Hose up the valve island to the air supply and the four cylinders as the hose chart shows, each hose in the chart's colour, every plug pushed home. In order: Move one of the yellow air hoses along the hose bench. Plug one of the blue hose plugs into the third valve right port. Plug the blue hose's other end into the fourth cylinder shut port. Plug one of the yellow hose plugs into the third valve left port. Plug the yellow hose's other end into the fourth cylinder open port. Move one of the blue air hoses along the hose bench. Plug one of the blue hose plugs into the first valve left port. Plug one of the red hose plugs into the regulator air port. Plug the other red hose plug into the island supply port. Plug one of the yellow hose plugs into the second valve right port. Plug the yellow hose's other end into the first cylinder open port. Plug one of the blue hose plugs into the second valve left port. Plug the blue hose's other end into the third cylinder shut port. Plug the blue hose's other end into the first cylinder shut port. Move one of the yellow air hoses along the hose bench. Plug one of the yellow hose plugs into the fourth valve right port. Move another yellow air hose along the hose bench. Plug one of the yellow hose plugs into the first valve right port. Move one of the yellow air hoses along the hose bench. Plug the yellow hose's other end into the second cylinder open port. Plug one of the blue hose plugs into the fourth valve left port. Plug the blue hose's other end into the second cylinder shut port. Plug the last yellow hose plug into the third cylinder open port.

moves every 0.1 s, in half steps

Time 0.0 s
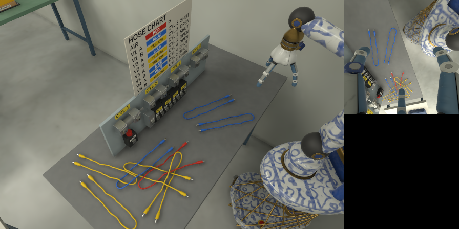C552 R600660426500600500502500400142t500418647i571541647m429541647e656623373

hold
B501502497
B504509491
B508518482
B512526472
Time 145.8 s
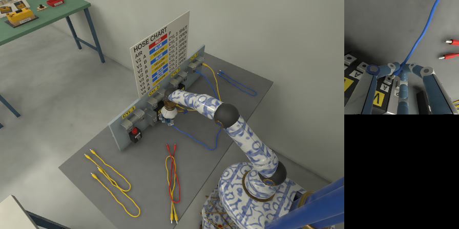C552 R488742428491599507448501414005t500487645i506507644m495509642e547651367

R494508506t499521488m518483483
hold
R498500500
hold
hold
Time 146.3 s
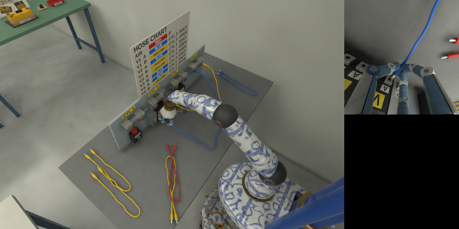C552 R487743428490599507448501414005t500487645i506507644m495509642e546652368

R496500506500502500500
R492502510
R490504510
R490506506
R490506504
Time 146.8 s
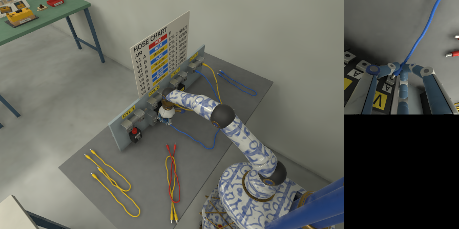C552 R485744430491599507448501415005t500487645i506507644m495509642e544655370

R490504504t499521488m519483482
R492502504
R494502504
R498498502
R498496502502500502500t499521488m519482481
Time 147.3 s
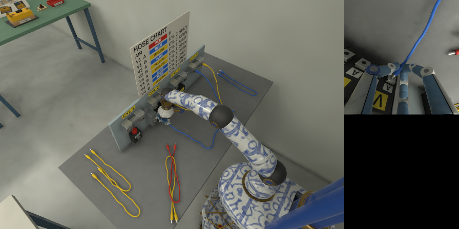C552 R484744431491599508447501415005t500487645i506507644m495509642e543657370

R496494502
R496492504502500504500t499521488m518483482
R496490504
R496490504502500502500
hold
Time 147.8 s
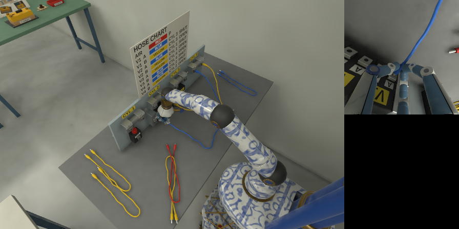C552 R483743431489599509447502415005t500487645i506507643m496509642e544656370

Rt499521487m519482481
R498496502t500522487i479485482m517484485
hold
R498498502502500502500
R500498500504500506500
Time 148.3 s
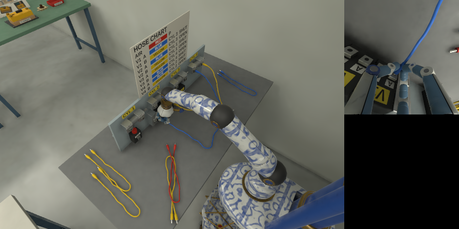C552 R483743432488599510447502415005t500487645i506507643m496509642e544656370

R500496500508500512500
R500496500512498516500
R500494500514498516500
R496496504510500512500
R490496508506500506500
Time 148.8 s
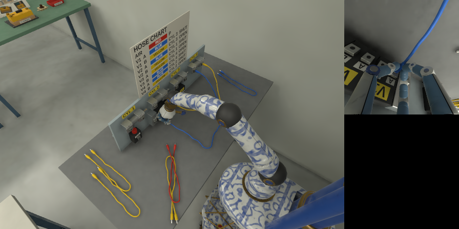C552 R483742432477596518448503415005t500487645i507506644m497509642e548649367

R486498510
R484498512t500522487
hold
Ri477484480
R498500502e496500494
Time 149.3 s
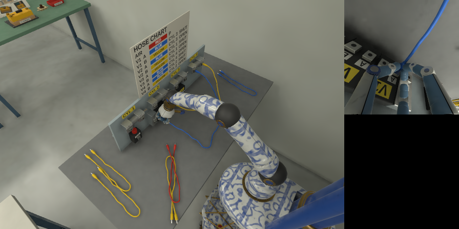C552 R481742433477595518448504415005t500488645i507507644m497509642e547650367

R502500496
R504500496
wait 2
Rt500512494i487491490m510491492
R502498500t500501499i499499499m501499499
R502494498500500500500t500499500i501500500m499500500
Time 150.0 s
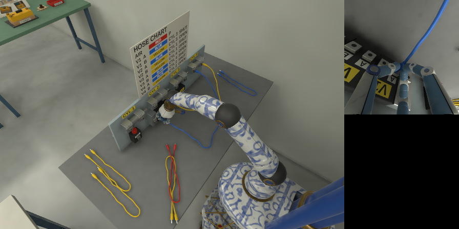C552 R482742433476595519448504415006t500487645i508507645m495509643e547650366

R502490498502502502500t500498500i501501500m499501500
R502486496504504506500t500498500i502501500m499501500
R502480496504508510500t500495500i505503500m495502501
R502476496506510514500t500494501i508503501m491502502
R502476496508510516500t500494502i508503502m490501503
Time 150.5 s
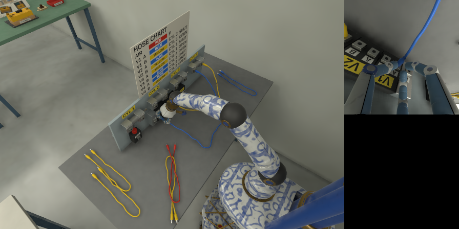C552 R482737432469592525442502418018t500481645i514510645m488511644e551645363

R500484498506508516500m492501502
R498490500504506514500m495500502
R498494500502504508500t500499500i502500500m497500501
hold
hold
hold
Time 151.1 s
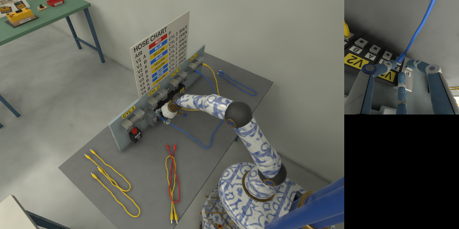C552 R481735432463588529439500421027t500478646i519511646m482511646e554641361

R502500490498504498500t500497500i503501500m497502500
R504500476492508496500t500496500i504502500m496502500
R506502456486514492500
R508506440480520488500t500498500
R510512420474528484500
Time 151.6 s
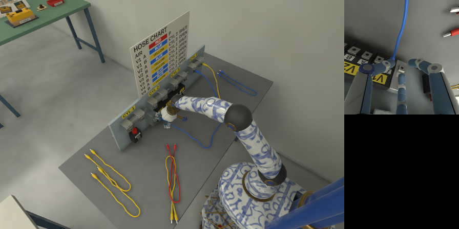C552 R483736423470593523431496428035t500475647i523513646m478513646e553641356

R514516406470536480500
R514522402470538476500
R514530404472536476500
R512536420478532478500e468520472
R510538436484524480500
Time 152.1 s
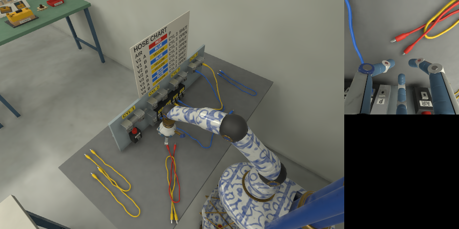C552 R487743398493600506410496456036t500474647i523513646m478513646e546643347

R504536458488516486500
R504532476492510492500
R502522490
R500514496
hold
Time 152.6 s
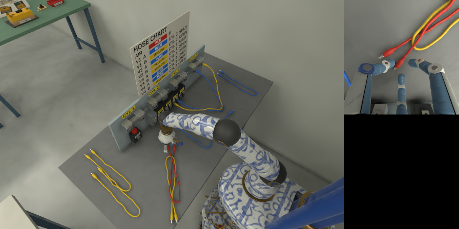C552 R488750391500600500407500463036t500474647i523513646m478513646e542647346

hold
R500500500
hold
R500502500500502500500
R498506500500508500500
R494514500500512500500
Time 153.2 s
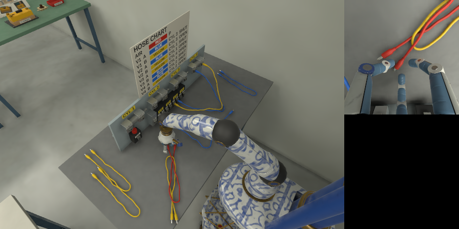C552 R488751391500600500406500467036t500474647i523513646m478513646e542647346

R494524502500512500500
R496528502500510500500
R498524500500506500500
R498516500
hold
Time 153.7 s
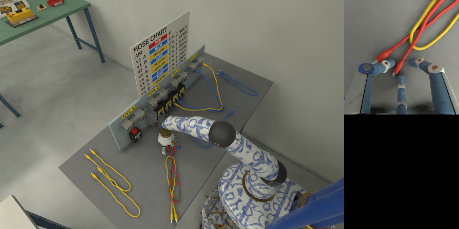C552 R487756391500600500404500473035t500474646i523513646m478513646e539650346

R500510500500500500500
Rm499501501
Rt500502500i497499500m502499500
Rt500507498i491495497m508495497
R500508500t500515494i481490491m518490491
Rt500522489i474485484m526485484
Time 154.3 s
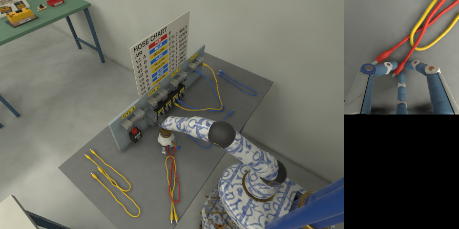C552 R487757391501600500404501473012t500483643i511507641m490507641e539651346

Rt500519491i479488486m521488486
Rt500518491i485489490m513489492
Ri487489491m509489493
Rt500518491i487488491m509488493
Ri487487490
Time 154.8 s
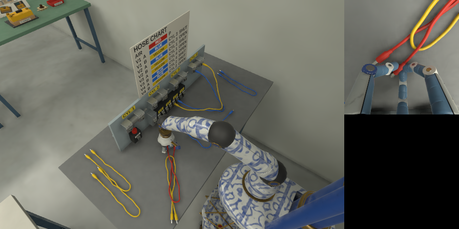C552 R487757391500600500404500473007t500484643i508507641m495507640e539651346

R500504500
R500506500i487486489m509487492
R500508498
R500510498m508486492
hold
R500512500
hold
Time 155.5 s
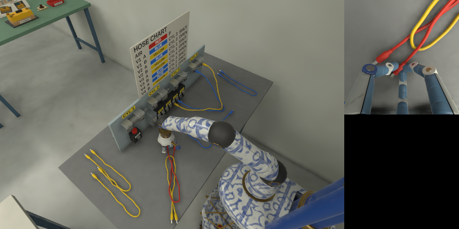C552 R487757391500600501404501473007t500484643i508506641m495506640e539651346

Ri488486489m506486493
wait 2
R500510498
R500504498
R500496500i488485489m505485493
R502486500
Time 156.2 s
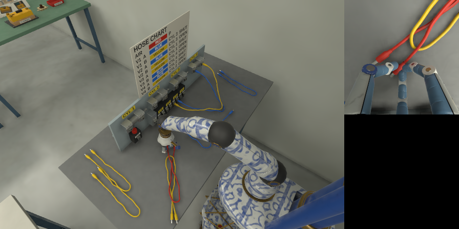C552 R487756391501600500404501473007t500483644i507505641m494505641e539651346

R502478500t500520489i492487492m502487496
R500472500t500516491i498490496m496490499
R498470500
R500470500t500517491i498490496
R500474500
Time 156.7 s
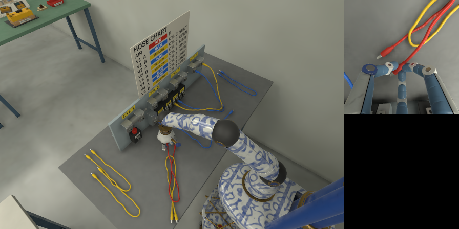C552 R487749391500600500404500473007t500483644i508506641m493505641e542647346

R500486500
R500496500
Rt500518490i499489496m496490499
hold
hold
hold
